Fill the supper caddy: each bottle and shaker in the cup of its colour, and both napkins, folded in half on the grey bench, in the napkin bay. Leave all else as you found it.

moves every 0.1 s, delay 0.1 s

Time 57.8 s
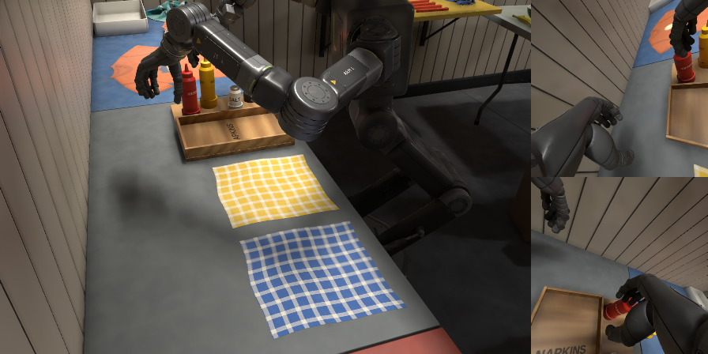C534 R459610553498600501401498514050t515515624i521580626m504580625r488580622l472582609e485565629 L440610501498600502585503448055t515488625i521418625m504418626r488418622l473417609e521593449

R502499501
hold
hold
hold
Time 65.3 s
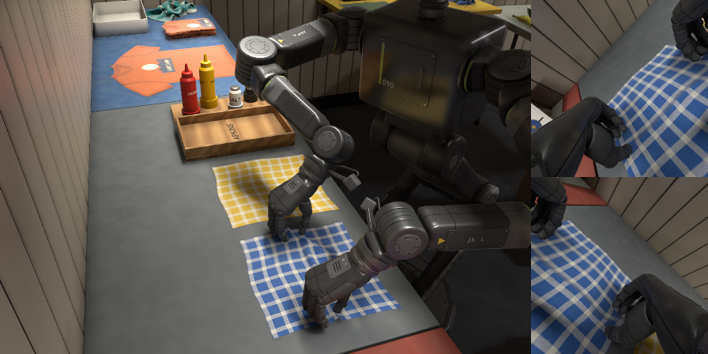C534 R513663436500600500410499457025t515515625i521556625m504554625r488549621l472551609e494593512 L527663386499600499600501510011t516474624i520447624m504449625r488450622l473448609e629613396

Rt501515498m500498499 L497500501t500493499i500504500m501504499
R496500500t501511499i500496500m500497500r500498500l500498500 L497499501i500504500m501504500
R496500500t501509498i500496499m500497500r500497500l500497500 L497499501t500496500i500504500m500503500
R495500500t501508498i500496499m500496500 L497499501t500496500m500503500
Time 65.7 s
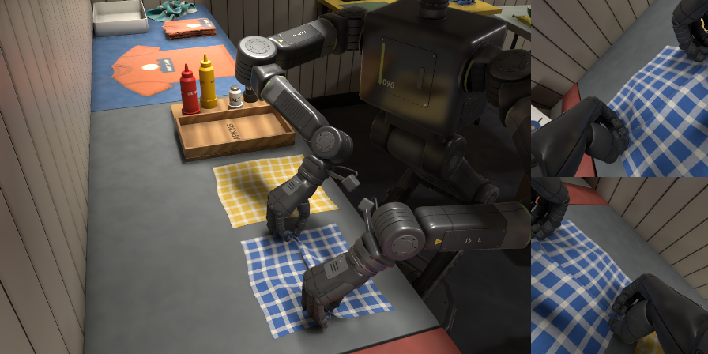C534 R513663436500600500410500456009t515528624i520551624m504551624r487549621l472551609e494593512 L526664386499600499600501510000t516466622i520451624m505453624r488453622l472451609e628613396

Rt500507499i500496500m501496500 Lt500495499i500504499
Ri500497500 Li500504499
Rt500505499i500497499 Lt500494499
Rt500507499i500496499m500496499
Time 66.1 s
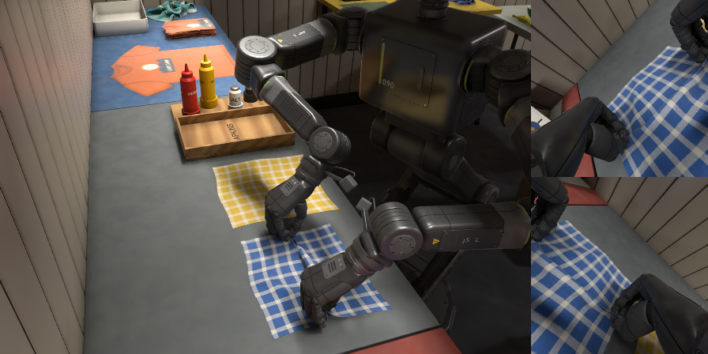C534 R512663436500600500410499457000t515532623i520547624m504548625r488547621l472549609e494593512 L525664386500600499600501510000t516465623i521454624m504455624r488453622l472451609e627613396

Lt500494498i500504498
hold
Rt501508498i499495498 Lt500494498
R501497502t501512497i499493497m500496498 L500496501t500491497i499505498m500502499
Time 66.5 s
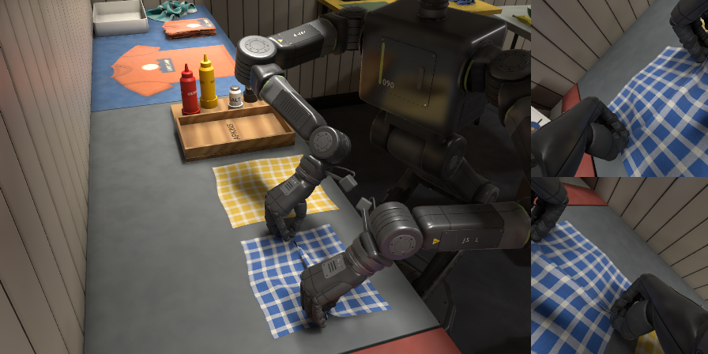C534 R511663436499600500410499457000t515532624i521547625m504547625r488547621l472549609e494593512 L525664386499600499600501510000t516464623i521455624m504455625r488453622l472451609e627613396

R502491502t501513497m500495498 L501490501500501501500t500490497
R502483502499499501500 L502482501500502501500
R503475502499498501500t501513496i499492496 L504475502500502501500
R504474503499498501500 L503473503500502501500
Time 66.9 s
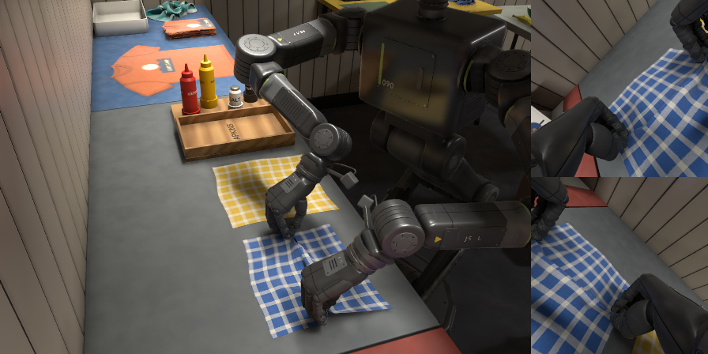C534 R512661436499600499410499456000t516534624i521548625m503546625r488547621l472549609e494591512 L526661386499600500600501509000t516463623i522454624m504455625r488453622l472451609e628612396

R503477502500498501500 L503476503500502501500e503489497
R502485502 L502484502
R500491501 Lm500503498
hold
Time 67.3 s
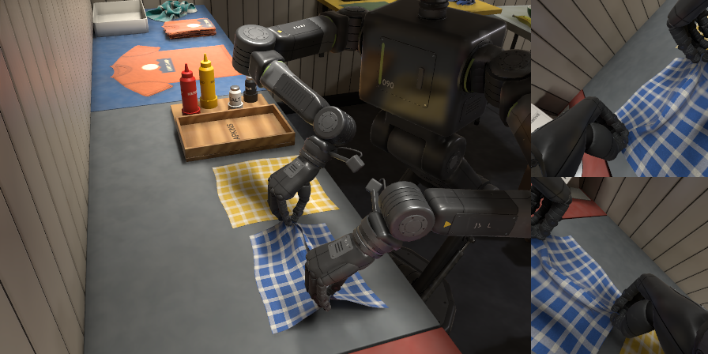C534 R513652436498600499411498454000t516534624i520549625m503546625r488547621l472549609e493586513 L527652386498600500600502506000t516463623i522454624m504455625r488453622l472451609e629608395

hold
hold
hold
R501506501 L502503501500499500500m501502499r500499500
R500512501 L505507501500497499500t500498499i500498500m500494501r499492501l498493501
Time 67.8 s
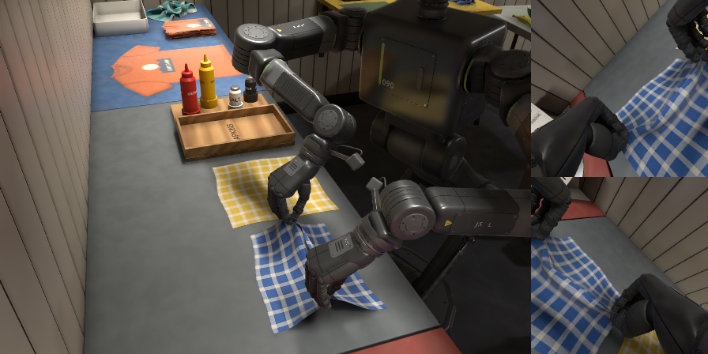C534 R513651436498600499411498454000t516534624i520549625m503546625r488547621l472549609e493586513 L527652386498600500600502506000t516463623i522454624m504455625r488453622l472451609e629608395

R500518501 L507510501500496499500t500512502i500482503m500476504r499476503l497478502
R500517501 L506509501500497499500t500522502i501471502m500466503r499471501l500471500
R501518502 L504506501500498499500t500521501i500475501m500476500r500479499
R501515502 Li499486499r501492498
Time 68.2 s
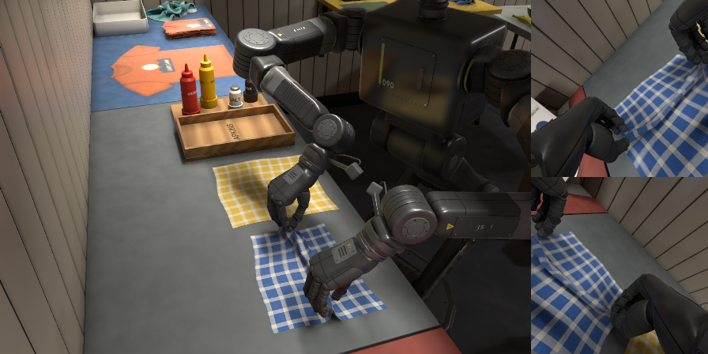C534 R513658436498600499411498454000t516534624i520549625m503546625r488547621l472549609e494589512 L529655386499600500599501510022t515473624i522438627m504433628r486432624l470432611e631609395

R500509501 Li499492499m500496498r501495498l501494499
R500503501 Lt500502500
hold
hold
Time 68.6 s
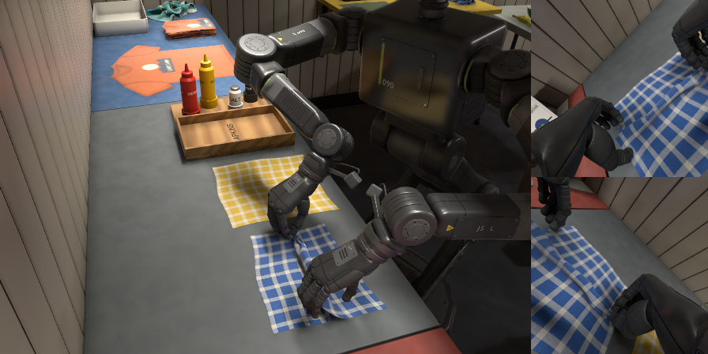C534 R513662436498600499411498454000t516535624i520549625m503546625r488547621l472549609e494592512 L529656386499600500599500511049t515485624i521422626m504421626r487422622l472419609e631610395

hold
L497502503t500496500i500501500m500501500r500503500l500503500
L495506504t500492499i499504499m500502499
L496510504t500498500i500501500m500501500r500502500
L498511503t500494500i500503500m500502500
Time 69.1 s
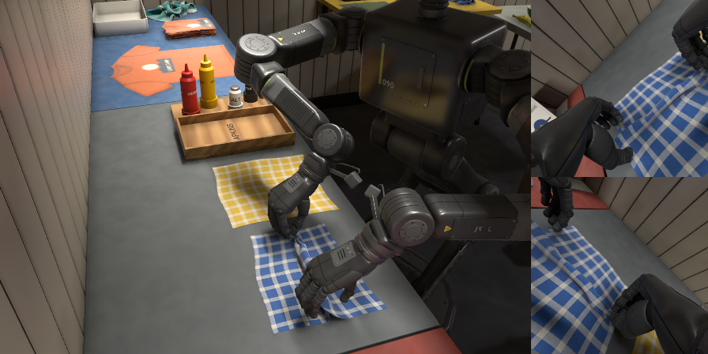C534 R513662436498600499411498454000t516535624i520549625m503546625r488547621l472549609e494592512 L528657387499600500599501511046t515483624i521422625m504422625r487423621l472420609e630610395

L499511502t500502500i500500501
L499509501t500502500
L500505501
Li500500499
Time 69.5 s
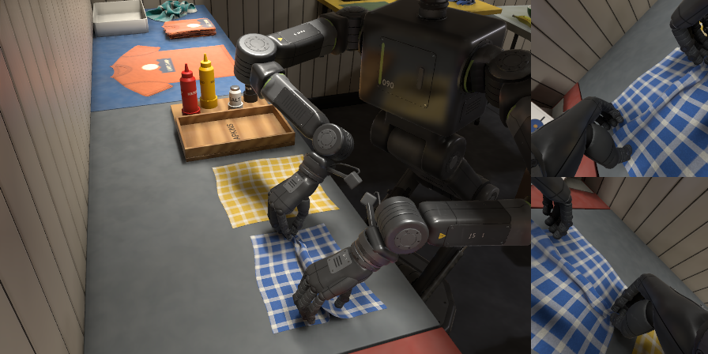C534 R513662436498600499411498454000t516535624i520549625m503546625r488547621l472549609e494592512 L528662387499600500599501511043t515481624i521424626m504423625r488423621l472421609e629612396

hold
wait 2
Lt500496500i500504500m500505500r500505500l500505500
hold
Lt500496500i500504500m500505500r500505500l500505500
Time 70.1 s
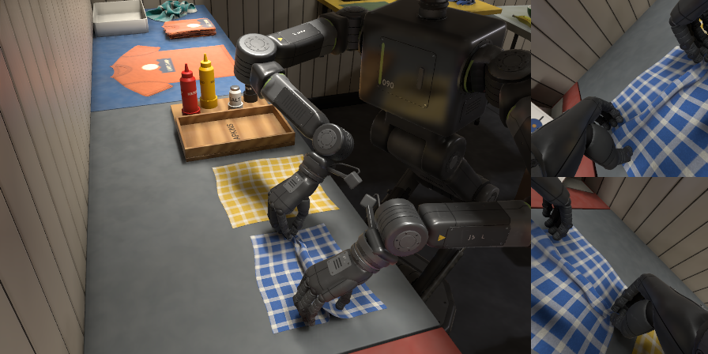C534 R513662436498600499411498454000t516535624i520549625m503546625r488547621l472549609e494592512 L528663387499600500599501511043t515482624i521425625m504425625r488424621l472422609e630612396

Lt500497500i500504500m500505500r500505500l500505500
Lt500497500m500505500r500505500l500505500
Lt500497500i500504500m500505500r500505500l501505500
Lt500497500i500504500m500505500r500505500l501505500
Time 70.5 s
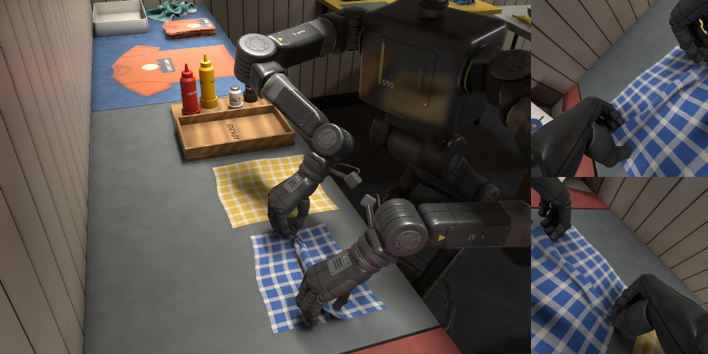C534 R513662436498600499411498454000t516535624i520549625m503546625r488547621l472549609e494592512 L528663387499600500599501511032t515477624i521430625m504432625r488431621l472429609e630612396

Lt500497500m500505500r500505500l500505500
Lt500496500i500504500m500505500r500505500l500505500
Li500504500m500505500r500505500l500505500
Lt500496500m500505500r500505500l500505500
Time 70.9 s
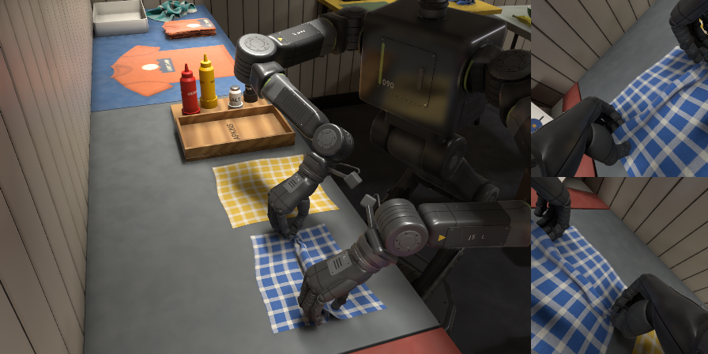C534 R513662436498600499411498454000t516535624i520549625m503546625r488547621l472549609e494592512 L528663387499600500599501511023t515474624i521434625m504438625r488437621l472435609e630612396

Lt500496500i500504500m500505500r500505500l500505500
Lt500496500i500504500m500505500r500505500l500506500
Lt499496500i500504500m500505500r500505500l500506500
Lt499496500i500504500m500506500r500505500l500506500
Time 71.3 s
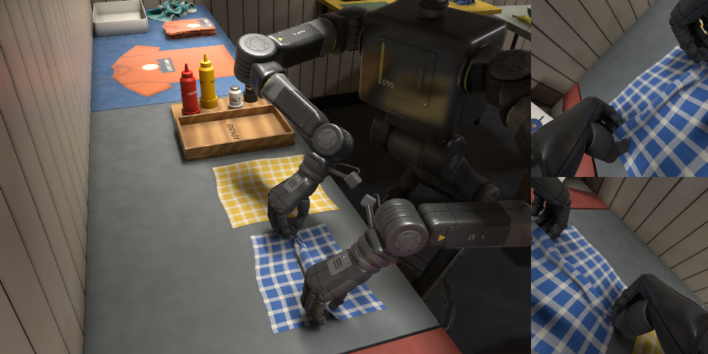C534 R513662436498600499411498454000t516535624i520549625m503546625r488547621l472549609e494592512 L528663387499600500599501511013t516469624i521439625m504444626r487444622l472442609e630612396

Lt500496500i500504500m500506499r500505500l500506500
Lt500496500i500504500m500506499r500505500l500505500
Lt500495500i500504500m500504500r500505500
Lt500495500i500504500
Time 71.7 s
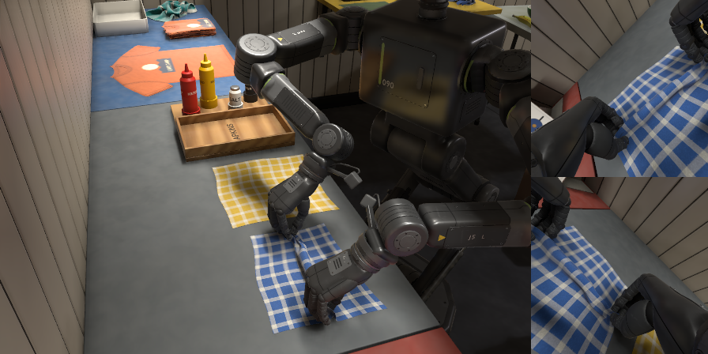C534 R513662436498600499411498454000t516535624i520549625m503546625r488547621l472549609e494592512 L528663387499600500599501511002t515465624i521444625m504451625r487450622l472450610e630612396

Lt500495500i500505500
Lt500494500i500505500
Lt500493500i500506499
Lt500492499
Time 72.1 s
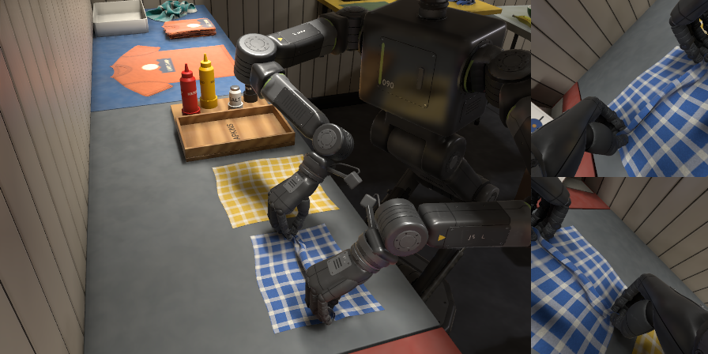C534 R513662436498600499411498454000t516535624i520549625m503546625r488547621l472549609e494592512 L528663387499600500599501511000t515462625i521448626m504452626r487453622l472451609e630612396

Lt500492497m501503498
Lt500487495i499508497m501504497
Lt500485495i499509497m501505498
hold
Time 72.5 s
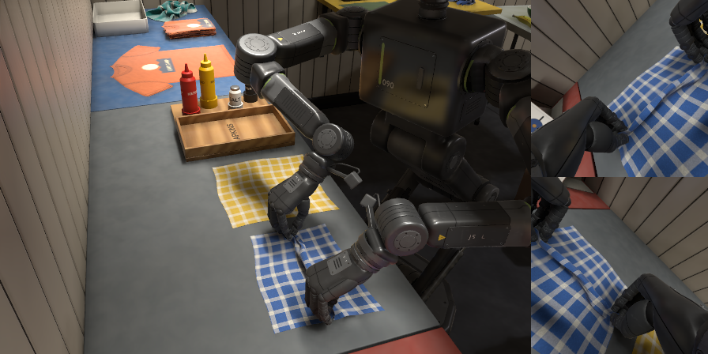C534 R513662436498600499411498454000t516535624i520549625m503546625r488547621l472549609e494592512 L528663387499600500599501511000t516462626i522448626m504452626r487453622l472451609e630612396

Lm500505498
Lt500485495
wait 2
R501494502 L501494502t501482493i498510496m501505497
R502488502499499500500e498498503 L502487502499501501500t501481493
